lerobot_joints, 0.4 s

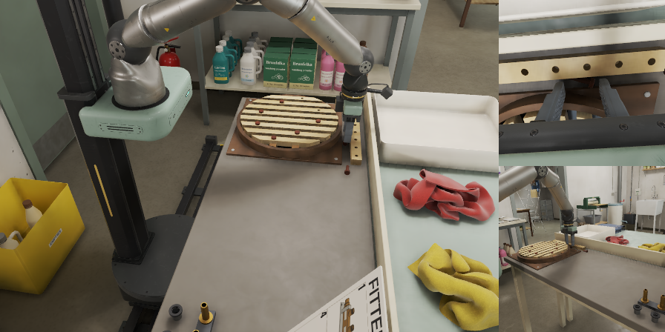R joints 12 57 27 82 -31 48 25, 642 49 35, 0 0 -100, 0 -100 0, 45. Torso joints 550. Base. Camera 545 -972 703, -15 77 -62, 98 17 -2
{"j1.pos": 12.3, "j2.pos": 57.4, "j3.pos": 26.9, "j4.pos": 82.4, "j5.pos": -30.8, "j6.pos": 47.8, "j7.pos": 24.8, "grip.pos": 41, "t1.pos": 550.0, "forward.pos": 0.0, "left.pos": 0.0, "turn_left.pos": 0.0}

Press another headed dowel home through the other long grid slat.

{"j1.pos": 11.7, "j2.pos": 59.0, "j3.pos": 26.0, "j4.pos": 82.0, "j5.pos": -31.3, "j6.pos": 46.4, "j7.pos": 25.0, "grip.pos": 41, "t1.pos": 550.0, "forward.pos": 0.0, "left.pos": 0.0, "turn_left.pos": 0.0}
